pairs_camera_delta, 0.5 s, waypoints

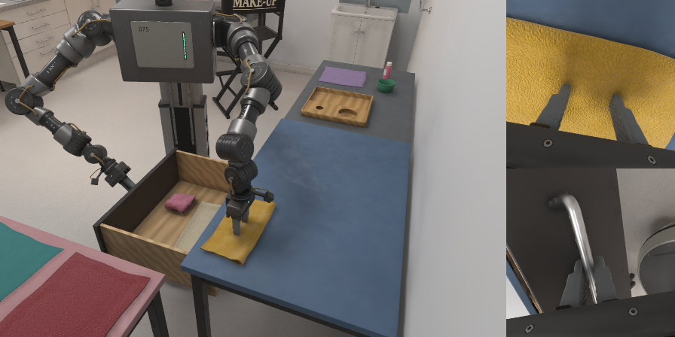R -466 91 1454, 68 71 18, -64 45 62, 12. L -39 180 1163, -2 81 59, -40 53 -75, 52. Base. Camera 1668, 2 -81 -59

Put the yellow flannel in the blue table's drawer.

R: position x=-2 y=+0 z=+0 rotation rx=+0.3 ry=+0.1 rz=+0.5 grip=-12 | L: position x=+0 y=+7 z=+5 rotation rx=+0.2 ry=+0.1 rz=+0.0 grip=-19 | base forward=+0 left=+0 turn_left=+0.0
